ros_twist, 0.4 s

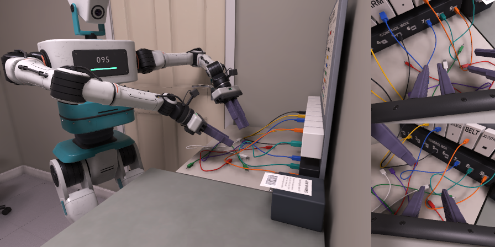R 500 272 889, 47 67 -57, 82 -57 0, 44. L 486 394 917, 57 0 -82, 0 -100 0, 22. Base. Camera 1013 -391 1193, -71 64 -27, 68 73 -4

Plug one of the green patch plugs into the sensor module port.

right_twist: {linear: {x: 0.028, y: 0.051, z: -0.053}, angular: {x: 0.00, y: 0.00, z: 0.00}}
right_gripper: {position: 0.044}
left_twist: {linear: {x: 0.000, y: 0.000, z: 0.000}, angular: {x: 0.00, y: 0.00, z: 0.00}}
left_gripper: {position: 0.022}
cmd_vel: {linear: {x: 0.000, y: 0.000}, angular: {z: 0.000}}
